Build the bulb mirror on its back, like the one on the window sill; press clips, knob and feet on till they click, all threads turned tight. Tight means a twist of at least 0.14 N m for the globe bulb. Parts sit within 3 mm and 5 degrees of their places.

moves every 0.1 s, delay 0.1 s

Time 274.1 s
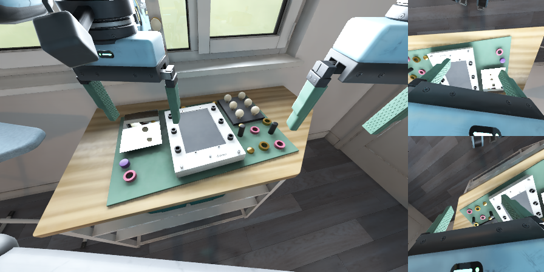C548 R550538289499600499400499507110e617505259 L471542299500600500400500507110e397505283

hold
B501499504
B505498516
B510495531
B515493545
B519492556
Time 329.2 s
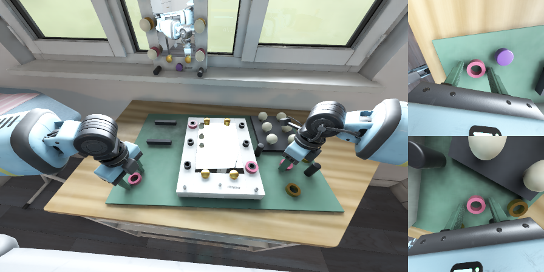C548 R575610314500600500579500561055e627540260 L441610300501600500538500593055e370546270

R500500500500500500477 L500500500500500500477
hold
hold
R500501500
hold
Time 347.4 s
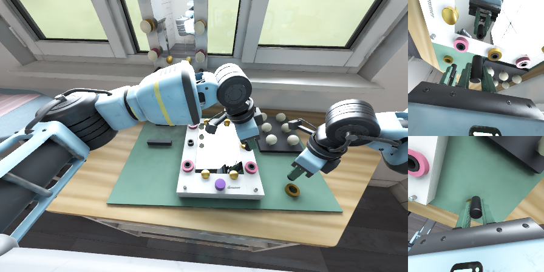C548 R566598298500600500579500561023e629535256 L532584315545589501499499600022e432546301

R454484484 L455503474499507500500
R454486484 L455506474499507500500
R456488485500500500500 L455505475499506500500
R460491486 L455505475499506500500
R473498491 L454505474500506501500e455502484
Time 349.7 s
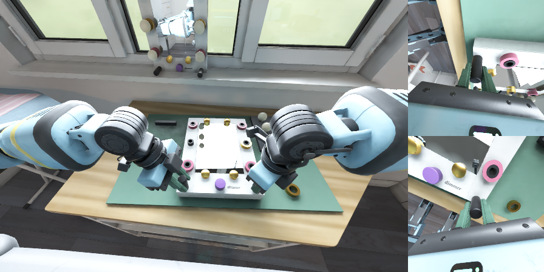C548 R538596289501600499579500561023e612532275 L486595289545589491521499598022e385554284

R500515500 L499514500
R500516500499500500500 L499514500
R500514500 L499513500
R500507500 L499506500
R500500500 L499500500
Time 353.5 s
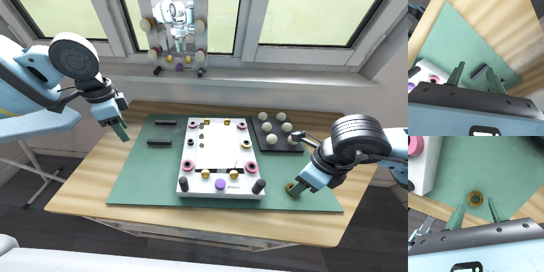C548 R571603291501600499579500561055e634539249 L437578323501600500453500589049e376537277

hold
R500506500
R499512500
R499516500
R500516500
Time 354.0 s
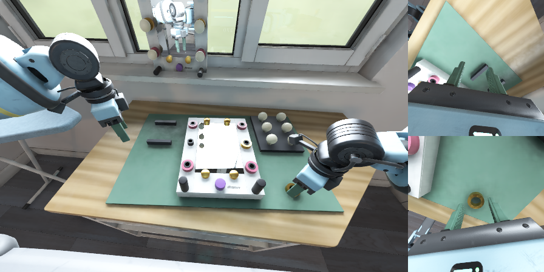C548 R571607292501600499579500561055e634540250 L437578323501600500454500589049e376537277

R500512500
R500506500
R500502500
hold
R500500500500500500477
hold
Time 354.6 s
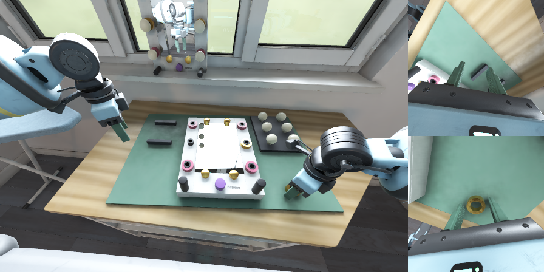C548 R571611291501600499579500561055e633542250 L437578323501600500454500589049e376537277

hold
hold
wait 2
R500499500500500500504
R499491500
R497480502e500489501
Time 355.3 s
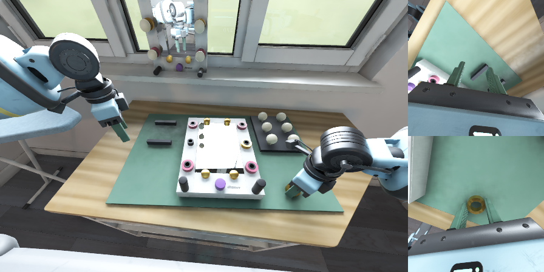C548 R571610291501600499579500561039e633542250 L437578323501600500454500589049e376537277

R488470507
R476466512
R463473518500500500500
R455484522
R451493524e461492543
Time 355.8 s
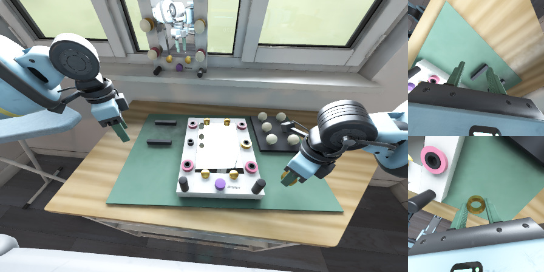C548 R558596298501600499579500561039e623535264 L437578323501600500454500589049e376537277

R450497524e458494540
R450498524e456496536
R450499524e454497532
R450498525
R450498525
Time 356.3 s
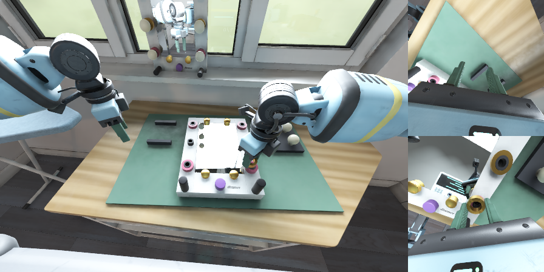C548 R534595310501600499579500561039e604533281 L437578323501600500454500589049e376537277

R450499524
R450498525
R451498525
R451498525
R452499524501500500500
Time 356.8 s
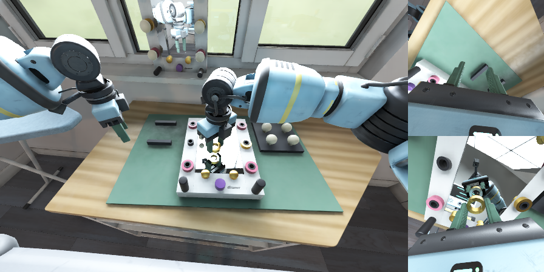C548 R507594324501600499579500561039e575535292 L437578323501600500454500589049e376537277

R456501522
R470506516
R485509509
R496507504
hold
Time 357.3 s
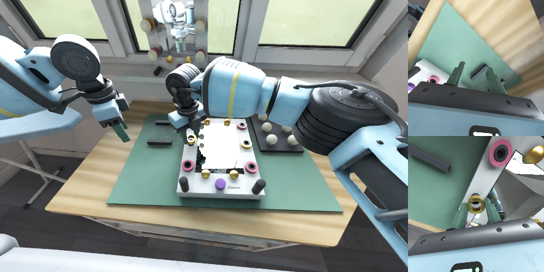C548 R487596333501600499579500561039e551538293 L437578323501600500454500589049e376537277

hold
hold
hold
R500500501
R500501501
R500504501
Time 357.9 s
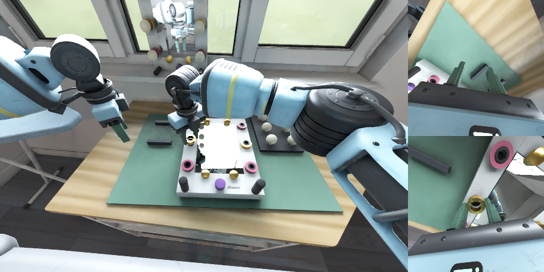C548 R487596333501600500579500561039e551538293 L437578323501600500454500589049e376537277

R500508500
R500511500
R500512500
R500508500
hold
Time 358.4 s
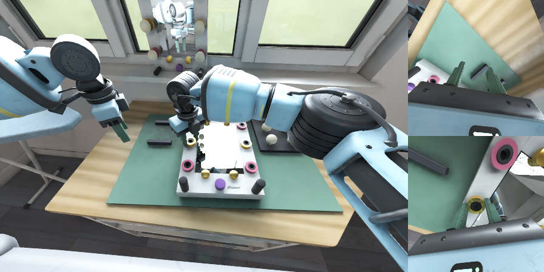C548 R487601334501600500579500561039e551540293 L437578323501600500454500589049e376537277

hold
R500501500500500500512
hold
R500500500
hold
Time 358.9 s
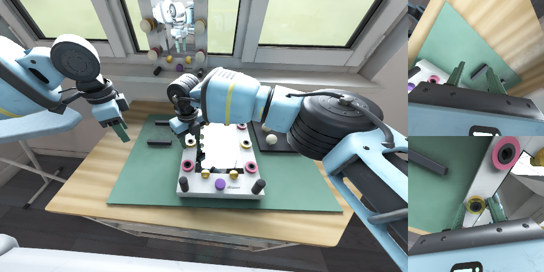C548 R487602334501600500579500561051e551541293 L437578323501600500454500589049e376537277

R500499500
R500498500
R500496500
R501490500
R504483502500500500504
R516476507502501501500
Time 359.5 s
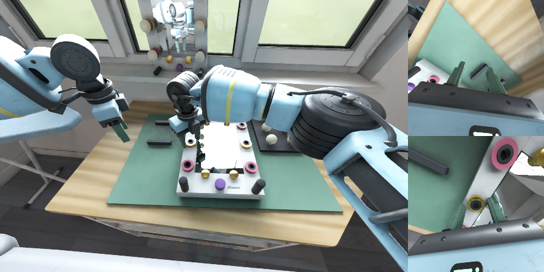C548 R487599334501600500579500561051e551539293 L437578323501600500454500589049e376537277

R528474512504502503500
R539481516505502504500
R545490519505502504500
R548495520504502503500
R548497519504502503500e541497493
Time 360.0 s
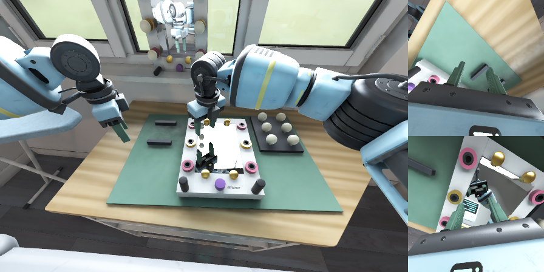C548 R503589340496600507581499559055e568534292 L437578323501600500454500589049e376537277

R548498519505503503500
R548498520505503503500
R548498520505502504500
R549499520505502503500
R548499519505502503500
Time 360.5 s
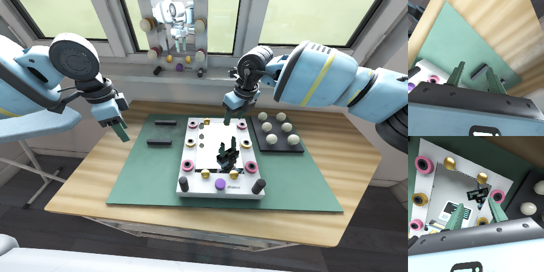C548 R530587351490598516584500555055e589534288 L437578323501600500454500589049e376537277

R548498519505502503500
R548498520505502503500
R548498520505503503500
R548498520505503503500
R549498520505502503500
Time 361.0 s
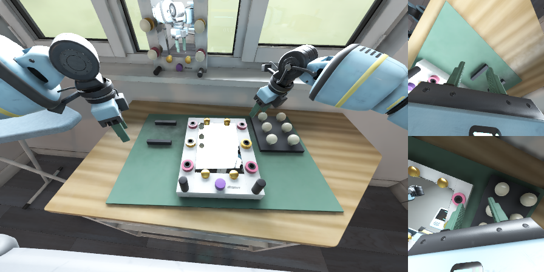C548 R559586362485595526586500551055e605537280 L437578323501600500454500589049e376537277

R548499520505502503500e512503492
R547500519505502503500e509502494
R545504518505502502500
R540510516505502502500
R524514510504502502500
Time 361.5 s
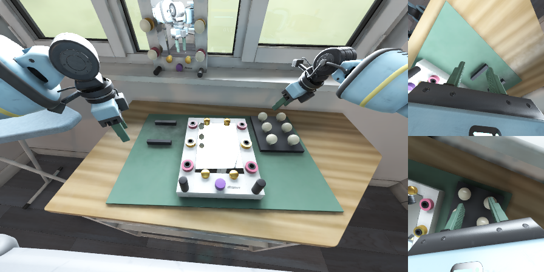C548 R585587372481591536588500548055e610540277 L437578323501600500454500589049e376537277

R508515504
R500509501
hold
R500500500
hold
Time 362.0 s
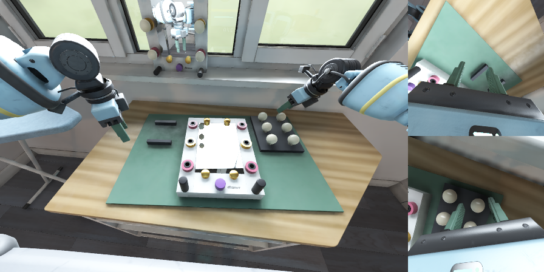C548 R589592374480590538589500546055e610543277 L437578323501600500454500589049e376537277

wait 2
R500510499
R501520498
R501526498
R501525500
R500517500
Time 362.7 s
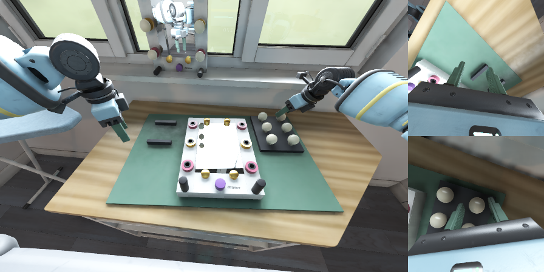C548 R589599373480590538589500546055e610546276 L437578323501600500454500589049e376537277

R500508500
hold
hold
R499500500500500500479
hold
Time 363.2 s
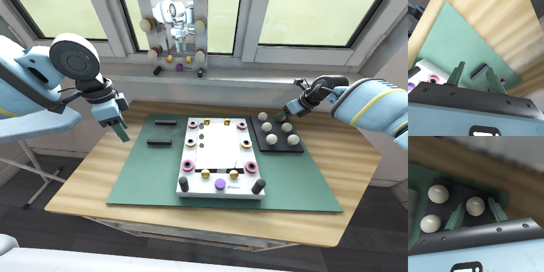C548 R590604373480590538589499546055e610548276 L437578323501600500454500589049e376537277

hold
hold
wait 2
R500499500
R500491500
R499479500
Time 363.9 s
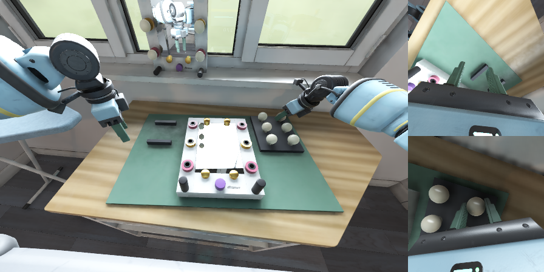C548 R589603373481590538589499546038e610548276 L437578323501600500454500589049e376537277

R493465499
R484457498
R469464496
R454477494
R446491492e490490507
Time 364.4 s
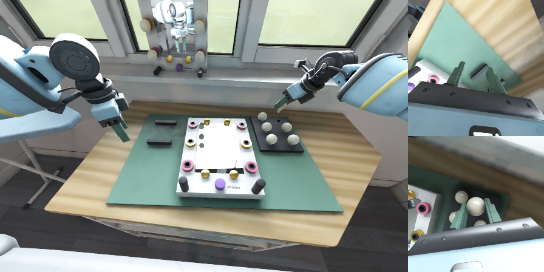C548 R579586372480590538589500546038e610541277 L437578323501600500454500589049e376537277

R444498492
R445501492
R444501492
R444501492
R444501491
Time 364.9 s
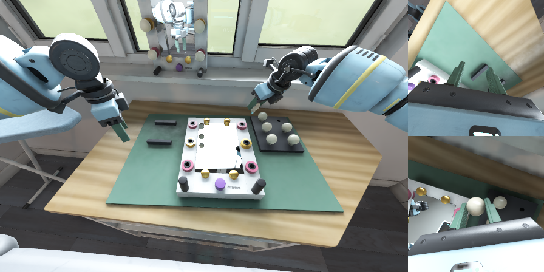C548 R549584368481590538589499546038e602537282 L437578323501600500454500589049e376537277

R444501491
R444501492e468494513
R444501492
R445501492
R445502492
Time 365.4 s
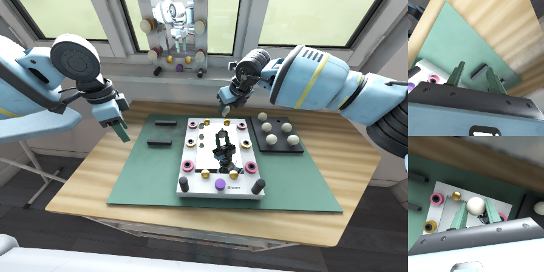C548 R515586364481590538589499546038e582536290 L437578323501600500454500589049e376537277

R445501492
R446502492
R450503493
R466507495
R483510497
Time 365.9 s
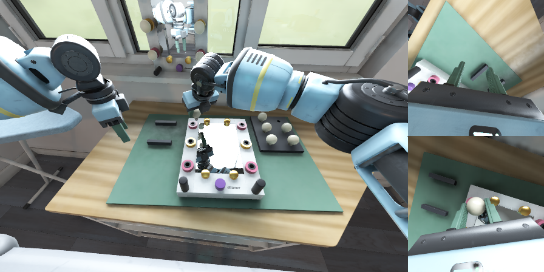C548 R489588360481590538589499546038e561537293 L437578323501600500454500589049e376537277

R494507500
hold
hold
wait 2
R501501500
R502502500
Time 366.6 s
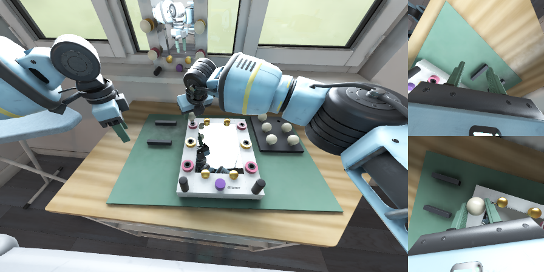C548 R487589360481590538589499546038e559538293 L437578323501600500454500589049e376537277

R502504500
R501506500
R500506500
R500505500
R500503500
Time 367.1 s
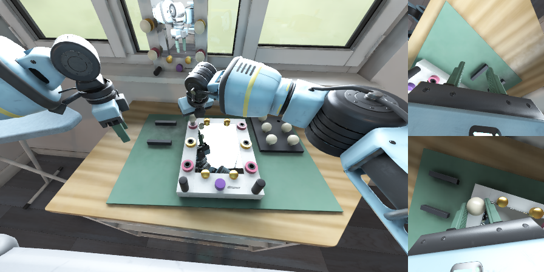C548 R488592360481590539589499546039e560539293 L437578323501600500454500589049e376537277

hold
hold
R500500500
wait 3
R500501500500500500512
R500502500
R500502500
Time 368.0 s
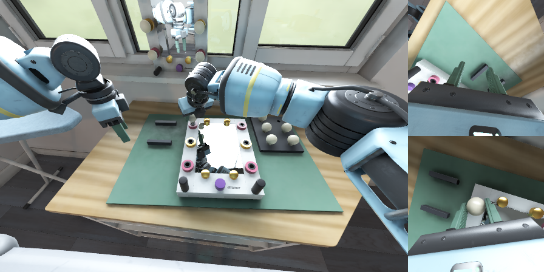C548 R488592360481590539589499546047e560539293 L437578323501600500454500589049e376537277

hold
hold
R500499500
R500495501
R500487501
R500477500
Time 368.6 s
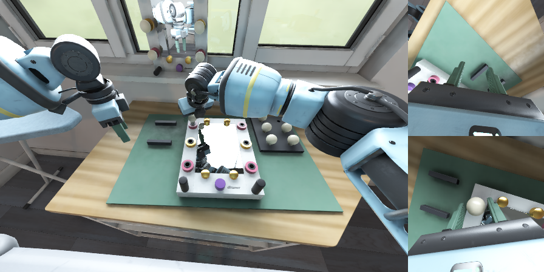C548 R488592360481590539589499546050e560539293 L437578323501600500454500589049e376537277

R500464500499501499500
R504456501499503499505
R513456503499504499500
R526465505498505499500
R540484508498506499500
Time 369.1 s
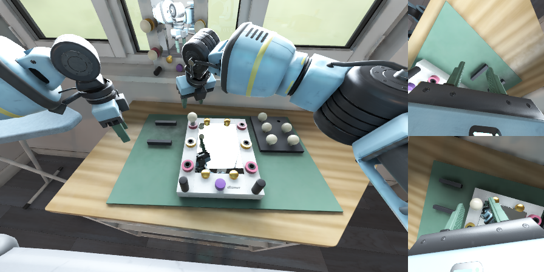C548 R490573360483591538590499543055e560529292 L437578323501600500454500589049e376537277

R548500510498506499500
R551511510498505499500
R550515509498505499500
R549516509498506499500
R549515509498506500500
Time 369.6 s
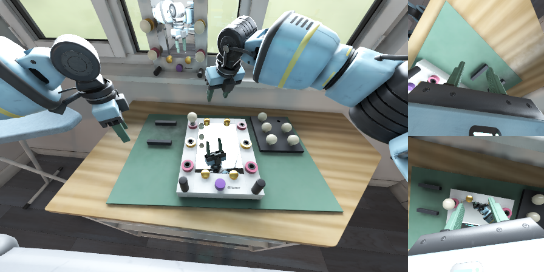C548 R515572365488592536594499534055e575529291 L437578323501600500454500589049e376537277

R549516509498505500500
R550516509498505499500
R550516509497506499500
R549515510498506499500
R549515510498505499500
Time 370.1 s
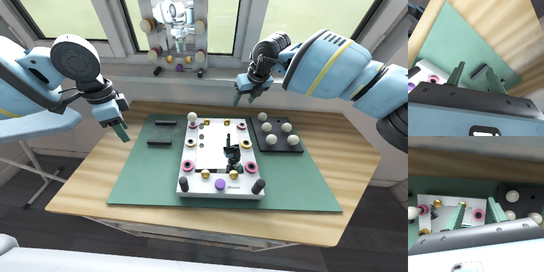C548 R542580370493594533597499523055e589534288 L437578323501600500454500589049e376537277

R548516509498505499500
R545516508498505500500
R537517506498504500500
R521516504499503500500
R507513502e500502501
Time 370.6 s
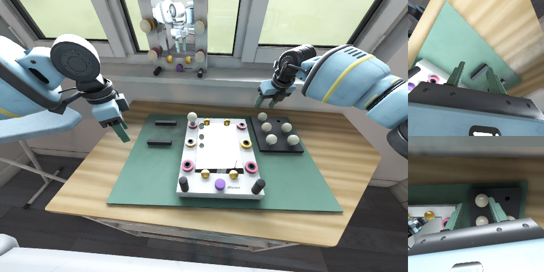C548 R567589374496595530599499515055e595539285 L437578323501600500454500589049e376537277

R501507500
R500501500
hold
hold
hold
R499510500
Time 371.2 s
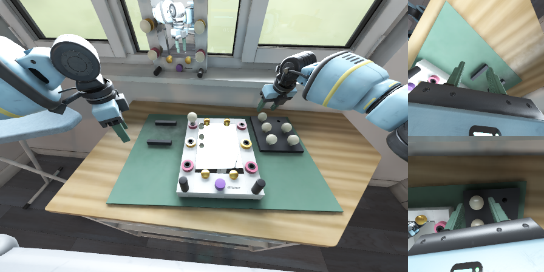C548 R569593374497595530599499513055e596540285 L437578323501600500454500589049e376537277

R500520500
R500526500
R500524500
R500517499
R500507500
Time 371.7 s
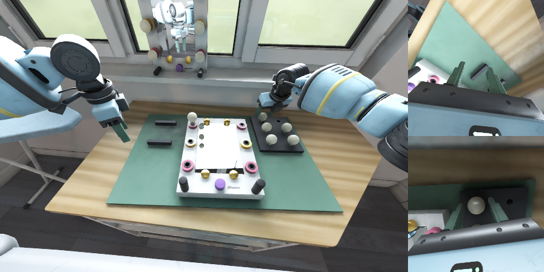C548 R569603374497595530599499513055e595544285 L437578323501600500454500589049e376537277

R500502500
hold
R500500500499500500479
hold
R500500500500500500500
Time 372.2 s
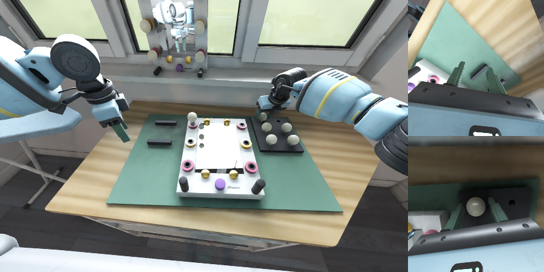C548 R569604374497595530599499513049e595545286 L437578323501600500454500589049e376537277

hold
hold
hold
R500499500
R500491500
R499480500
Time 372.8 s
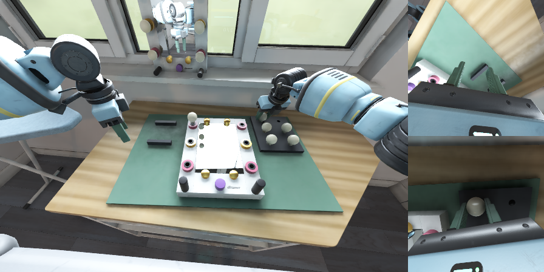C548 R569603374497596529599499513039e595545285 L437578323501600500454500589049e376537277

R491468496
R481463491
R468470484
R457483478
R451493476
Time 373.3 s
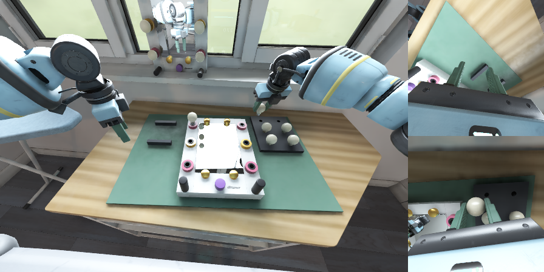C548 R558589369497595530599499513039e596538285 L437578323501600500454500589049e376537277

R450498475500500500500
R450499475
R450499475
R450499476e479492507
R450499476e477494507
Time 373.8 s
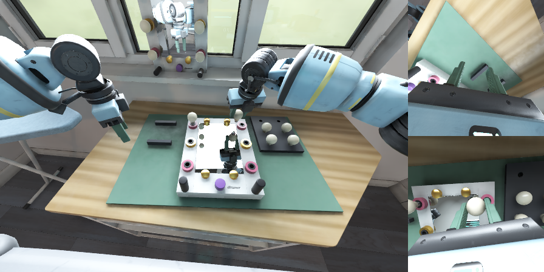C548 R531587356497595530599499513039e590535287 L437578323501600500454500589049e376537277

R450499475e475497507
R450499475e472498507
R451499476e469495506
R451499476
R452500476
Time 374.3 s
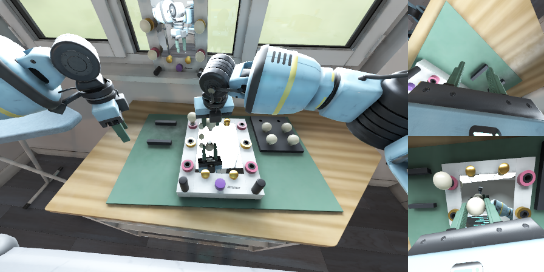C548 R503587343497595530599499513039e575533291 L437578323501600500454500589049e376537277

R456503478
R470506485
R485509493500499501500
R495507498
hold
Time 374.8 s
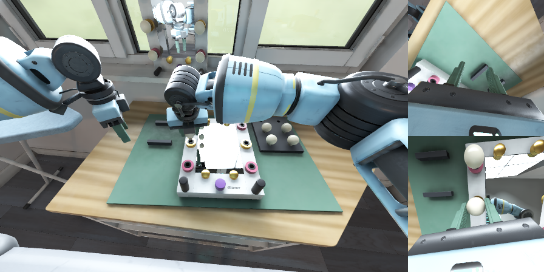C548 R487590335497595530599499514039e561534293 L437579323501600500454500589049e376537277

hold
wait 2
R501501499
R501502499500500499500
R500504499
R499505499
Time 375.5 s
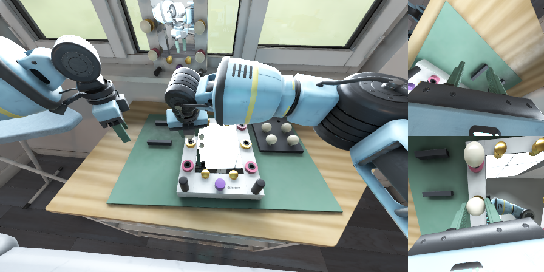C548 R487590335497595530599499514039e561534293 L437579323501600500454500589049e376537277

R500506500
R500505500
R500503499500500500505
hold
hold
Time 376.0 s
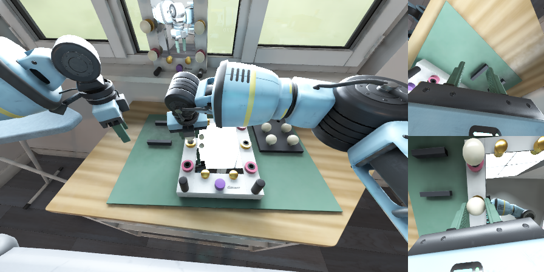C548 R487592335497595530599499514039e561535293 L437579323501600500454500589049e376537277

hold
hold
hold
R500500500500500500500
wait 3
R500501500500500500512
R500502500
hold
R499501500
hold
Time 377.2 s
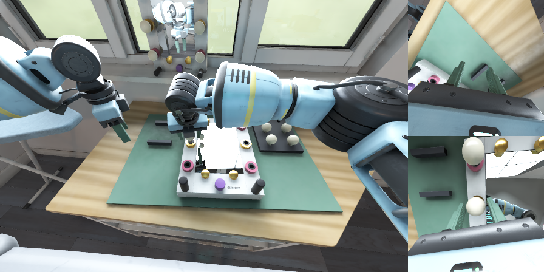C548 R487593335497595530599499514050e561535293 L437579323501600500454500589049e376537277

R500498500
R500494500
R500486500
R501476500499500500500
R504463500498500499500
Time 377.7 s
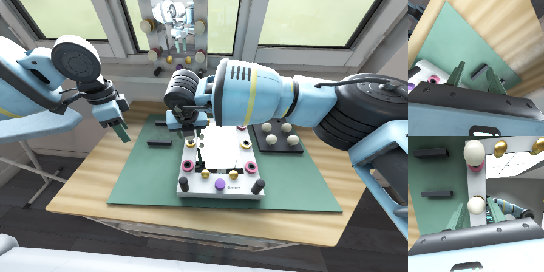C548 R487590334497595530599499514050e561534293 L437579323501600500454500589049e376537277

R513459501497500499505
R529467502495501499500
R543482503494501499500
R550497504495500500500
R553508504495500500500
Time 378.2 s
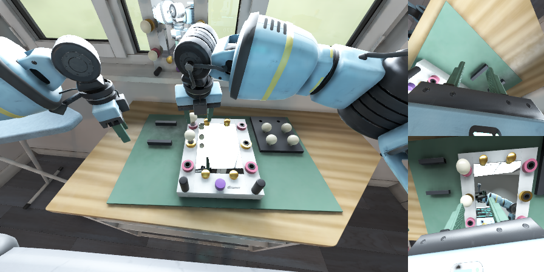C548 R498573335498597523599498513055e569526291 L437579323501600500454500589049e376537277

R553513503494500499500
R552514503494500499500
R552514503495500499500
R553514503495500499500e533506488
R553513503495500499500
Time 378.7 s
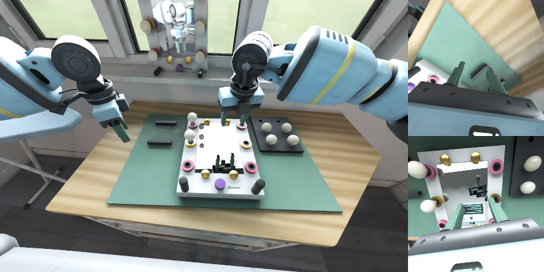C548 R527579337499599514599499513055e591531287 L437579323501600500454500589049e376537277

R552513504495500499500
R552514504494500499500
R551514503494500499500
R549514503495500499500
R541515503496500499500
